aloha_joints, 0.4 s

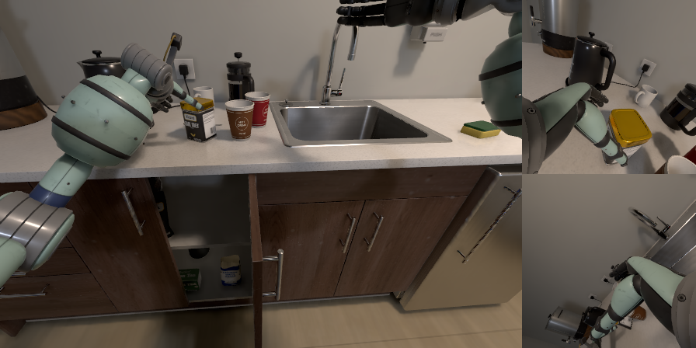R joints 77 43 -25 94 -100 58 -84, 619 -201 1251, 23 97 4, 97 -23 -11, 96, tips 15 -12 123, 21 106 124, 4 106 125, -13 107 122. L joints 76 19 -39 79 17 -87 103, 772 167 1029, 64 -42 -64, -54 -84 0, 96, tips 15 12 123, 21 -106 124, 4 -106 125, -12 -105 122. Torso joints 226. Camera 136 -6 1193, 84 -6 -54, -7 -100 0
[1.325, 0.324, -0.688, 1.385, 0.289, -1.525, 1.793, 1.00, 0.015, 0.012, 0.123, 0.021, -0.106, 0.124, 0.004, -0.106, 0.125, -0.012, -0.105, 0.122, 1.350, 0.759, -0.429, 1.646, -1.745, 1.013, -1.472, 1.00, 0.015, -0.012, 0.123, 0.021, 0.106, 0.124, 0.004, 0.106, 0.125, -0.013, 0.107, 0.122, 0.226]

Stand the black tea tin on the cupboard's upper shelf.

[1.229, 0.319, -0.689, 1.400, 0.210, -1.408, 1.874, 1.00, 0.016, 0.011, 0.123, 0.021, -0.106, 0.124, 0.004, -0.107, 0.125, -0.012, -0.107, 0.121, 1.350, 0.759, -0.429, 1.646, -1.745, 1.013, -1.472, 1.00, 0.015, -0.012, 0.123, 0.021, 0.106, 0.124, 0.004, 0.106, 0.125, -0.013, 0.107, 0.122, 0.226]
